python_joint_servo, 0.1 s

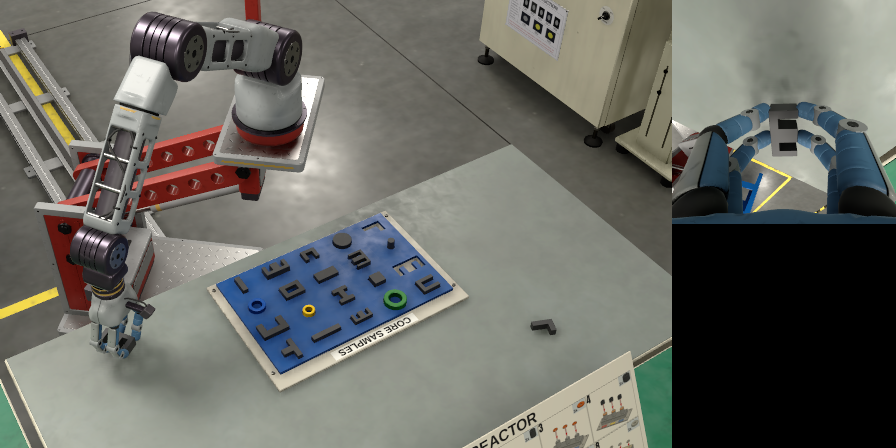R joints 106 53 84 0 43 -2, 99 -621 46, 0 0 -100, -24 -97 0, 26, tips 18 -21 146, 18 21 146, -18 21 146, -18 -21 146. Torso joints 421. Base. Camera 644 -1684 1443, -9 72 -69, 99 13 1
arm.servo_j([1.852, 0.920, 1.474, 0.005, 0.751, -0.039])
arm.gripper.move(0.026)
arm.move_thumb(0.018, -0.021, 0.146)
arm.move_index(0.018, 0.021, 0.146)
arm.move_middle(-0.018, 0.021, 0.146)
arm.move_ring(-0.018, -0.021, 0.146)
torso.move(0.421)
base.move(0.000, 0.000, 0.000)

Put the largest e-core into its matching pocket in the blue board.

arm.servo_j([1.791, 0.832, 1.628, 0.006, 0.684, -0.057])
arm.gripper.move(0.011)
arm.move_thumb(0.018, -0.008, 0.141)
arm.move_index(0.018, 0.001, 0.138)
arm.move_middle(-0.018, 0.000, 0.138)
arm.move_ring(-0.018, 0.000, 0.137)
